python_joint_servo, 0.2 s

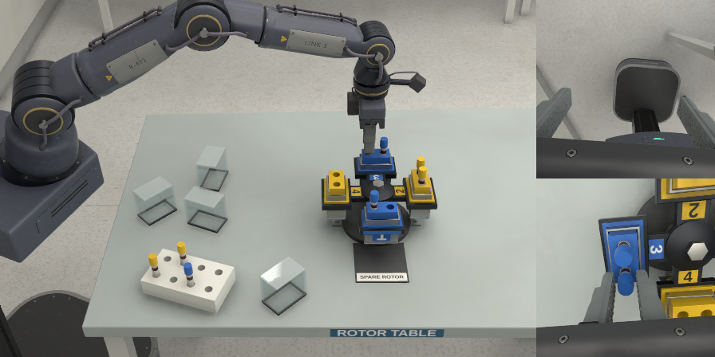R joints 52 49 -11 40 -2 74 8, 383 -720 144, 0 0 -100, -91 -42 0, 21. L joints -20 15 -4 90 -18 82 19, 434 186 362, 0 0 -100, 0 -100 0, 110. Torso joints 563. Base. Camera -719 -1106 1015, 67 38 -64, 45 -89 -5
right.servo_j([0.902, 0.862, -0.194, 0.690, -0.037, 1.300, 0.137])
right.gripper.move(0.021)
left.servo_j([-0.342, 0.254, -0.077, 1.565, -0.321, 1.426, 0.330])
left.gripper.move(0.110)
torso.move(0.563)
base.move(0.000, 0.000, 0.000)

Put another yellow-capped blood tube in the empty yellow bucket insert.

pass
